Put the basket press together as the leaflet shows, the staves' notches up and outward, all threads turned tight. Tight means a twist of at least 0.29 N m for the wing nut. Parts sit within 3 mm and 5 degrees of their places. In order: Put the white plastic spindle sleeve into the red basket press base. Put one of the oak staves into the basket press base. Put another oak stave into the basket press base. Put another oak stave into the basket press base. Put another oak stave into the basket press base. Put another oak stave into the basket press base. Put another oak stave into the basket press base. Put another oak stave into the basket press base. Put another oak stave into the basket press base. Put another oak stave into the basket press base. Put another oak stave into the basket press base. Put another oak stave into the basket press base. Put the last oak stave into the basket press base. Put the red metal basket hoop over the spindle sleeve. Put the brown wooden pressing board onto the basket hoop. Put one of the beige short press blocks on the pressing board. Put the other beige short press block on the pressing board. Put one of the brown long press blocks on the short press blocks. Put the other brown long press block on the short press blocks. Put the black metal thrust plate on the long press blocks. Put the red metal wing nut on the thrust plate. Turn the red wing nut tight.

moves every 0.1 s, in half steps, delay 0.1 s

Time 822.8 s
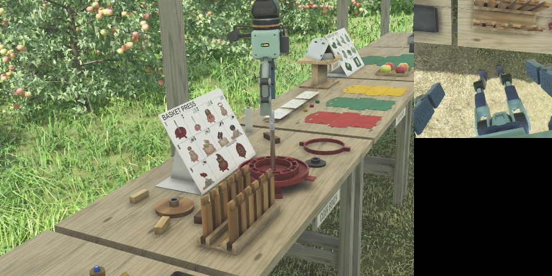C518 R532577543500600500518500598138e615490519

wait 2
B501498499
B501495498
B502492498
B502490497
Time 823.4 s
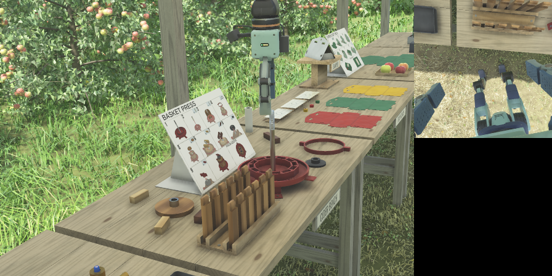C518 R532577545500600500518500598138e614490520

B503488496
B504486495
B504484494
B504482494
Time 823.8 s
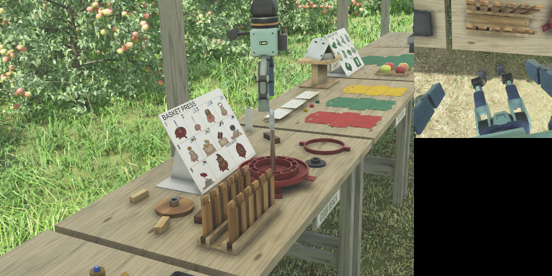C518 R531577552500600500519500598138e614490526

B505480493
B506478492
B506475492
B506474491
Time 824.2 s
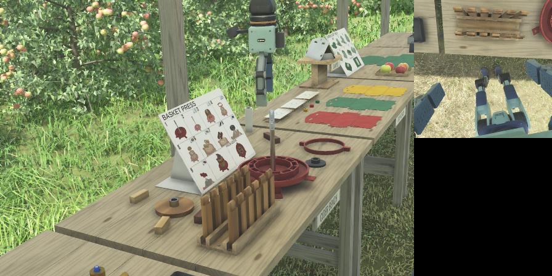C518 R532577564500600500522500598138e614490536

B507472490
B507471490
B508469490
B508467489
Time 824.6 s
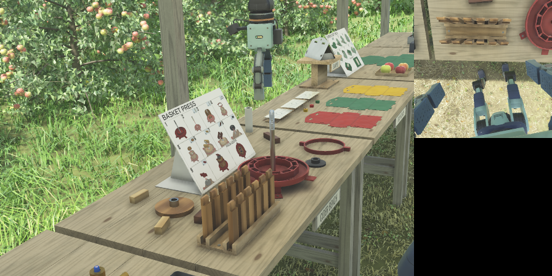C518 R532577581500600500524500597138e614490550

B508466488
B508465488
B509464488
B509463487
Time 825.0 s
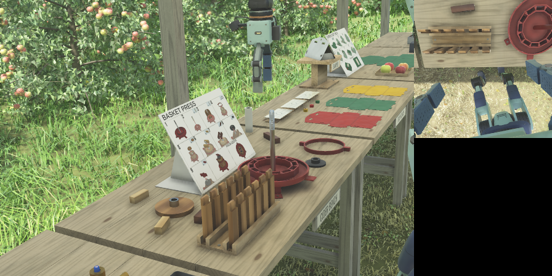C518 R534577601500600500528500596138e614490567

B509462487
B510462487
B510461487
B509461487
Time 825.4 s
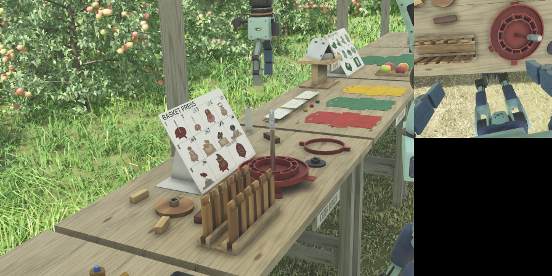C518 R536577623500600500532500595138e615490585

B509461486
B510461486
B510461487
B510460487
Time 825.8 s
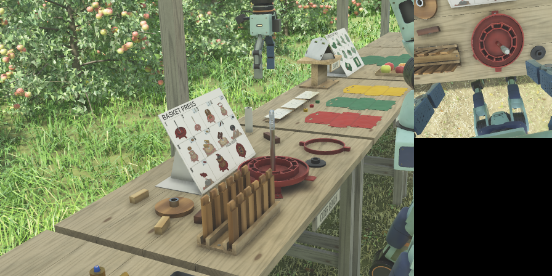C518 R540577646500600500536500593138e617490605

B509460486
B509461486
B509462487
B509463488
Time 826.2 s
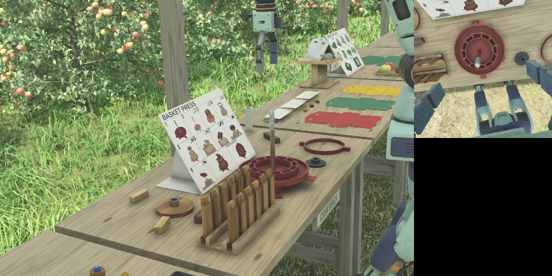C518 R545577668500600500540500592138e620490624

B509463488
B509464488
B508466488
B508467488
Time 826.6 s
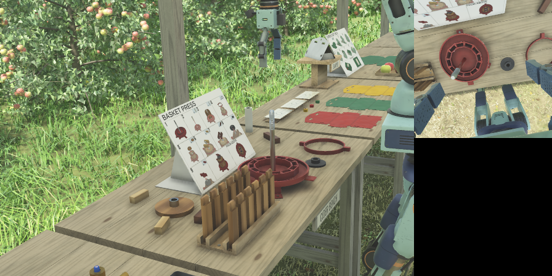C518 R549577689500600500543500590138e623490642

B508468489
B508469490
B507471490
B507473490
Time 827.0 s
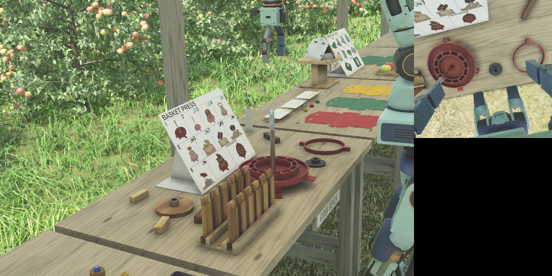C518 R554577707500600500546500589138e626490658

B506475491
B506476492
B505478493
B505481493
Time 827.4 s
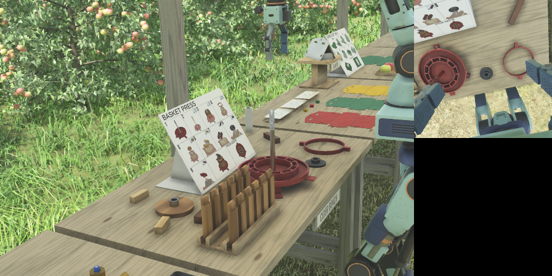C518 R559577721500600500548500587138e630490670

B504483494
B504484495
B503486496
B503489496
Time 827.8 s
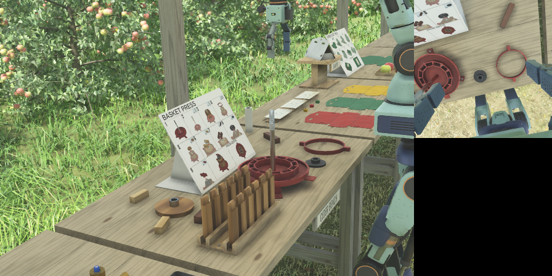C518 R562577730500600500550500587138e632490679

B502492497
B502494498
B501496499
hold
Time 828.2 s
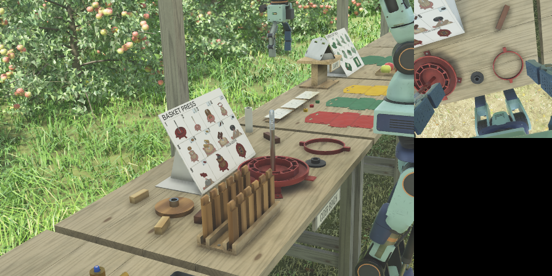C518 R563577734500600500551500586138e633490683

hold
hold
hold
hold
E507500
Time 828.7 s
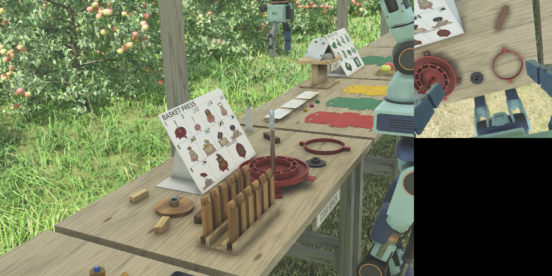C518 R564577734500600500551500586138e633490683

E528501
E561503
E594505
E617506
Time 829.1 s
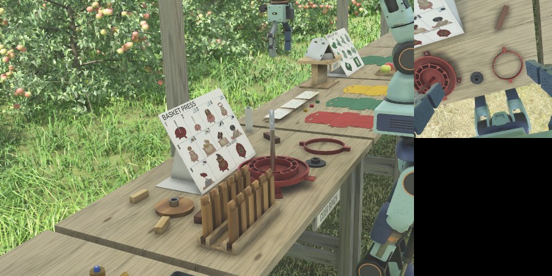C518 R564577734500600500551500586138e633490683

E624506
E614506
E589504
E553503
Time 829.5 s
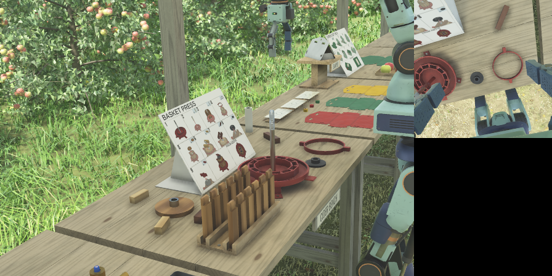C518 R564577734500600500551500586138e633490683

hold
hold
hold
hold
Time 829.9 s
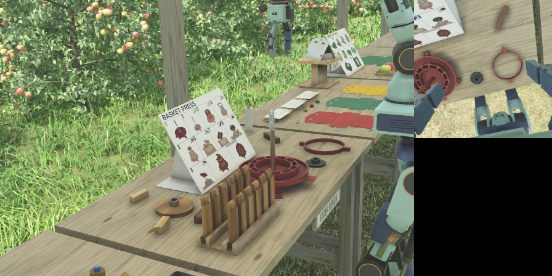C518 R564577734500600500551500586138e633490683

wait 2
R495512516501502502496
R487526536501504502485
R474548564504506503500
R465566587505508506482
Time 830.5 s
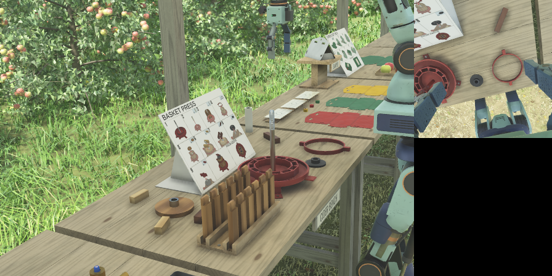C518 R562580738500600500552500585129e631492685

R462574599506510508500
R462576604508510507482
R462576604508512507500
R461578605506512508482
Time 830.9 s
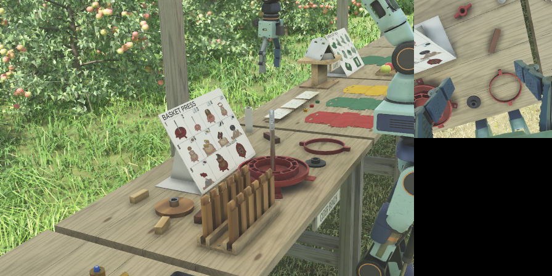C518 R555595758496600504558499582106e617500696

R461578605507510510500
R461578605507510510482
R459578606507510510500
R459578606507510510484
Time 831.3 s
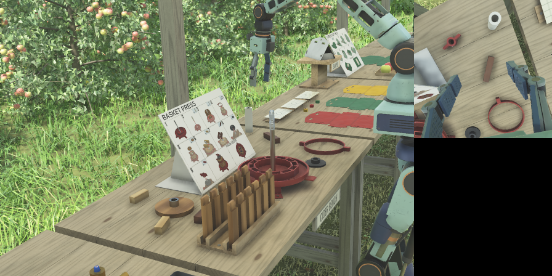C518 R546613781491599508565499576082e606516711

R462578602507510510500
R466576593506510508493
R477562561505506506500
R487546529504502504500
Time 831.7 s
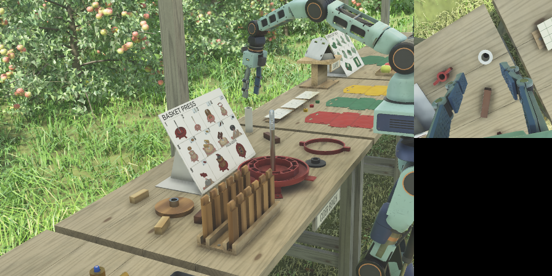C518 R538630803487598513570500571064e599539726

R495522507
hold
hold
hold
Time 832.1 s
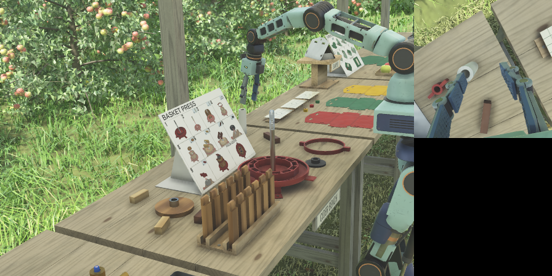C518 R537636807486598515571500571064e599544729

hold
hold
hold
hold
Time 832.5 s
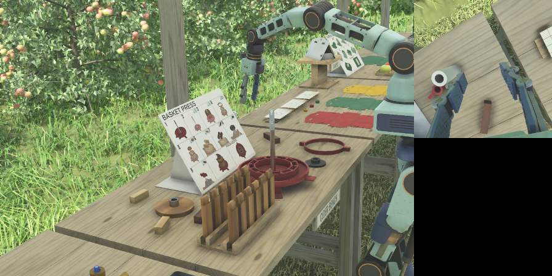C518 R537636807485598515571500571064e599544729

R493490495
R482480487
R458480465
R437486446500502500500
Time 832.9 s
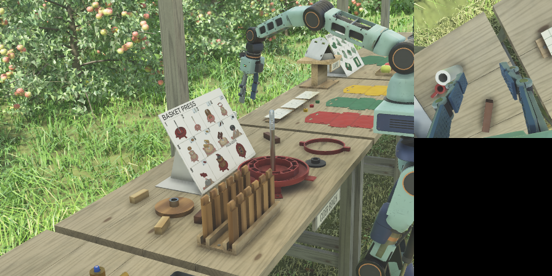C518 R535634805485598515571500571064e598543728

R429496439
R432504445
R455516464
R480522483
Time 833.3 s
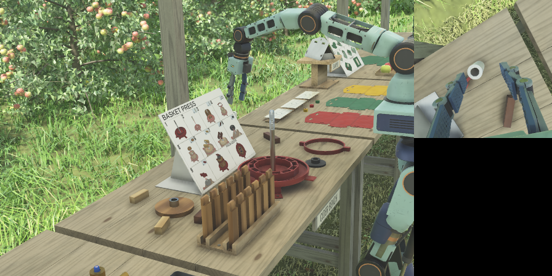C518 R521633793486598515572500570064e592546722

R496514497
hold
R500502500
hold
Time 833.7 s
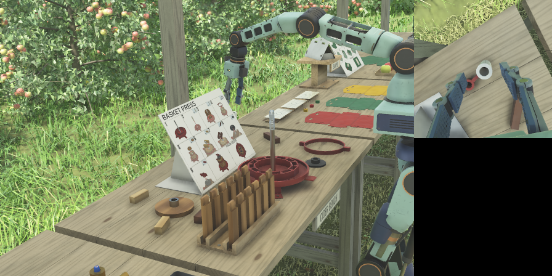C518 R518636791486598515572500570064e590549721

hold
hold
R500510500
R502522499
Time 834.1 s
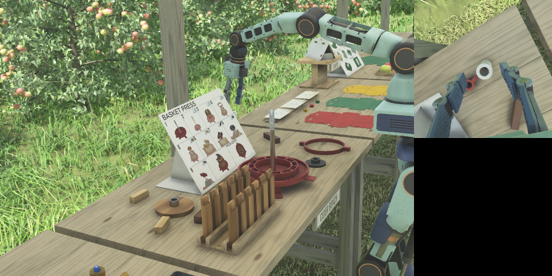C518 R518636791485598515571500570064e590549721

R502538499
R500546500
R500542500
R500528500
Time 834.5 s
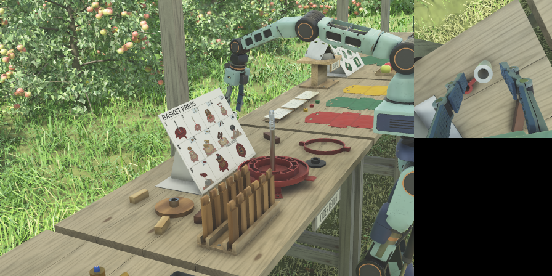C518 R518645791486598515571500570064e590552722

R500512500
hold
hold
R500500500500498500460
R500500500500498500460
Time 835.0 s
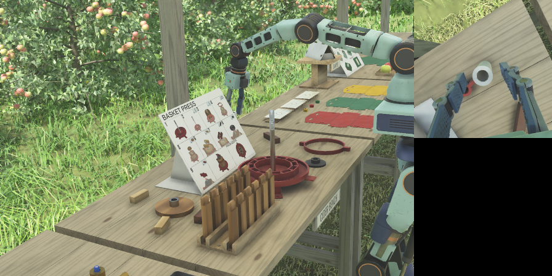C518 R518647791485598515571500570064e589554722

R500500500500500500460
R500500500500500500460
R500500500500500500463
hold
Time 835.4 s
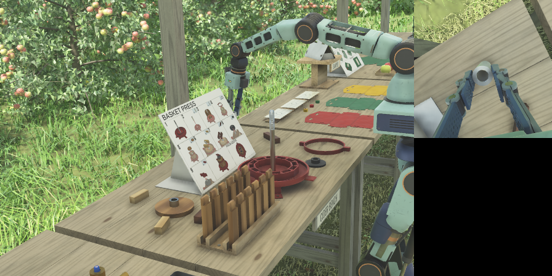C518 R518647791485598515571500571034e589554722

hold
hold
R500482500
R500458496
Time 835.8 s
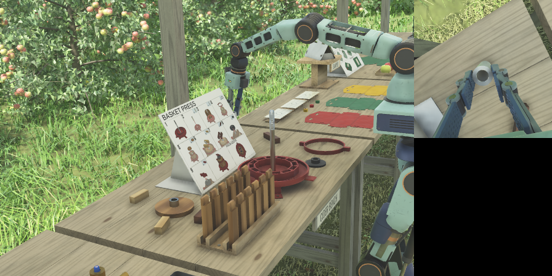C518 R518647791485598515571500570033e589554722

R507424479500496500500
R515404459499494498500
R525402434499490498500e520392441
R535420413499484498500
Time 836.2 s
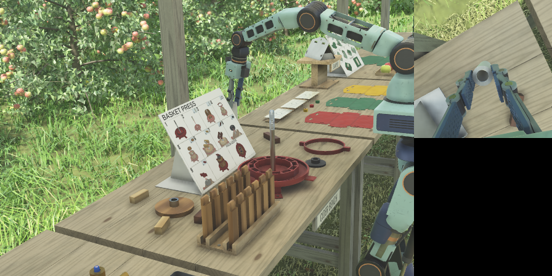C518 R520632787485598514569500572033e592540718

R538436398499482498500
R542446387498480496500
R543452385498480496500
R541454385498480496500
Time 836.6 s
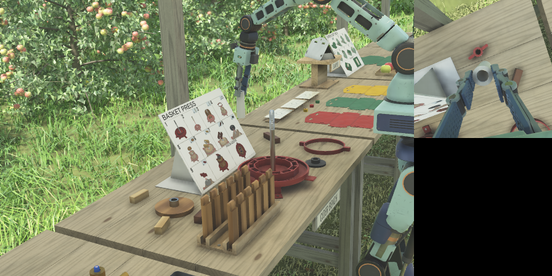C518 R528617765483598513559500581033e600516702

R543456385498480496500
R543456385496480497500
R541456385497480499500
R541456385499480498500
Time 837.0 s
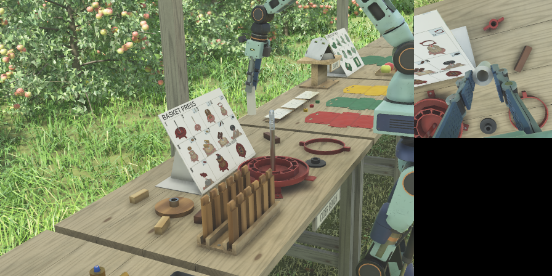C518 R537607740482598509546500589033e614500688

R541454385499480498500
R541454385499480498500
R538456387497480499500
R531456384497480499500
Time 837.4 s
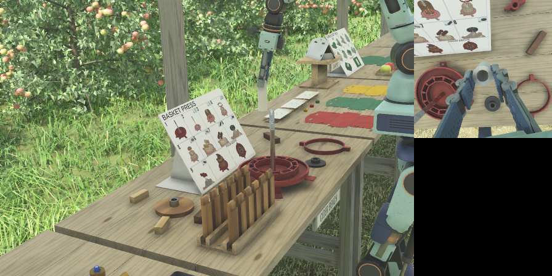C518 R546597714481598507532500595033e632490678

R520454383499480498500
R509452379499480498500
R497454378499480498500
R489456380500480500500
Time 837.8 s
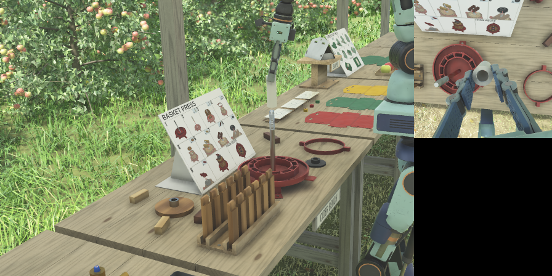C518 R551587689480598504517500598033e646487673

R485460385498482501500
R485468398498484501500
R489492434498488501500
R495514467498494501500
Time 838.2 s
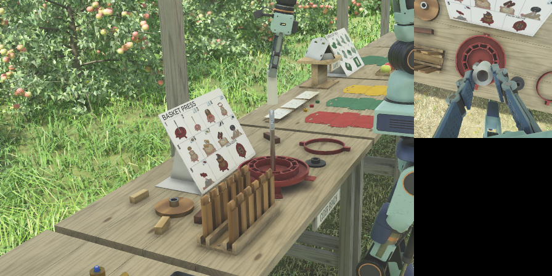C518 R548578663480598501504499600033e647487671

R498516487
hold
hold
hold
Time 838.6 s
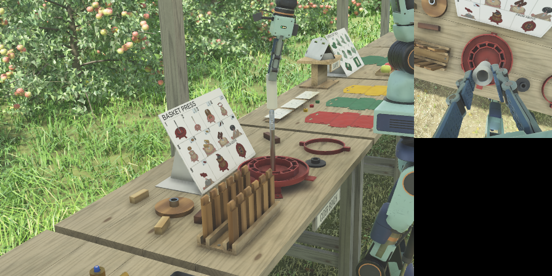C518 R547581659479598500501500600033e645487670

R498506501
R496512502
R496514502
R498516501
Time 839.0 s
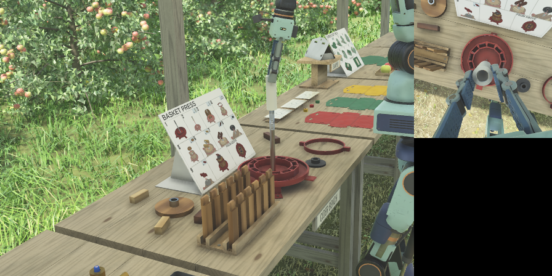C518 R547582659479598500501500600033e645487670

R500526500501500502500
R500538500
R500558500
R500576500
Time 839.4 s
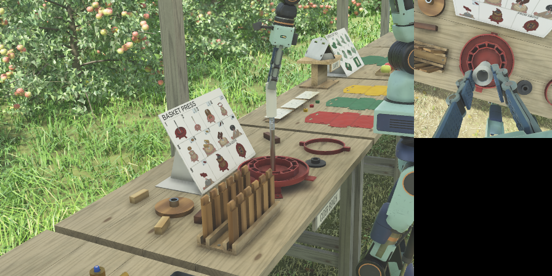C518 R547589659479598500501500600033e643487670

R500590500
R500600500
R500604500e445518483
R500600500
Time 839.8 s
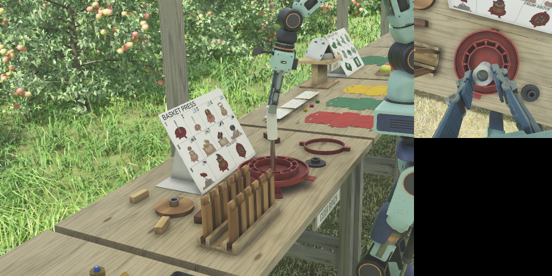C518 R547610659479598500501500600033e634490668

R500594500
R498586501
R500568500
R500550500
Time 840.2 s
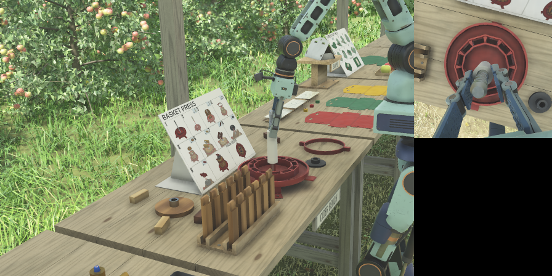C518 R547630659479598500501500600033e621495665

R500534500
R500522500
hold
hold
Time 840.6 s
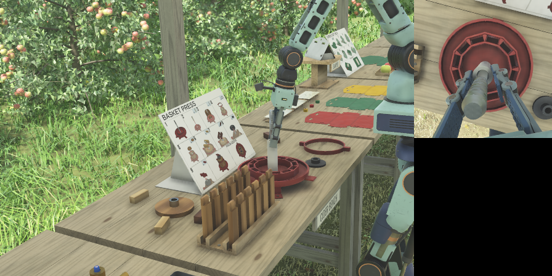C518 R547637659479598500501500600033e615499664

hold
R500502500500500500519
hold
hold
hold
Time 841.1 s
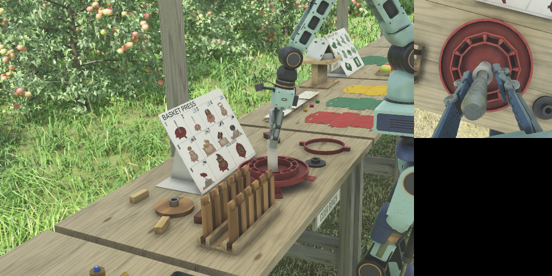C518 R547637659479598500501500600044e615499664

hold
hold
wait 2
R500480500
R503462501499502498500
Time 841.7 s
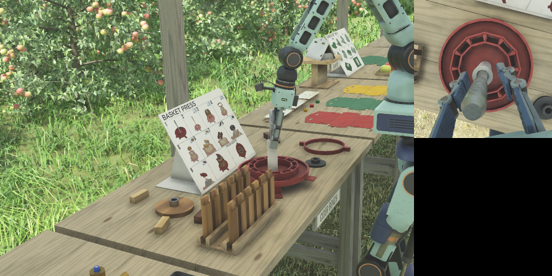C518 R547637659479598500501500600052e615499664

R522456496496514497500
R547464490494530496495
R577478479489554496500
R591490468486574494491
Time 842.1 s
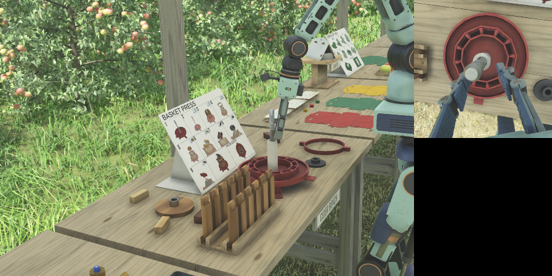C518 R554628658480598500518503598048e623494664

R558496455486584489500
R508498440486588489497
R453498425487588488500
R419496418488586490496
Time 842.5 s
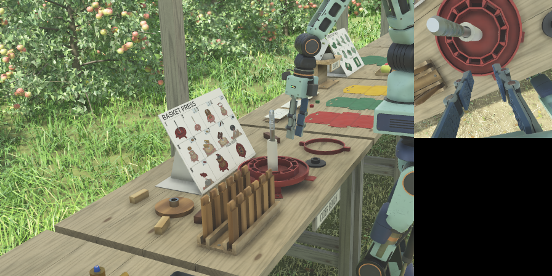C518 R562627646487599500574510567039e631492658

R402498415491584491500
R399498414492584493497
R399496414495582494500
R399496414495582494497
